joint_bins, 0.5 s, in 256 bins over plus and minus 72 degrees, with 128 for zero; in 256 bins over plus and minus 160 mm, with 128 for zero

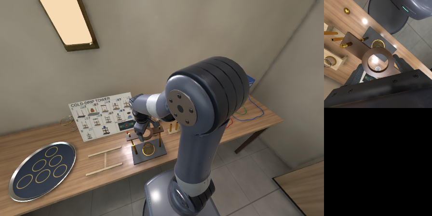R joints -19 16 109 0 56 -36, 373 110 250, 0 -1 -100, -83 56 0, 87. Torso joints 536. Base. Camera 17 129 803, 66 -22 -72, -31 -95 0

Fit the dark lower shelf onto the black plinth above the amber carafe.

128 143 135 128 106 128 174 128 128 128 128
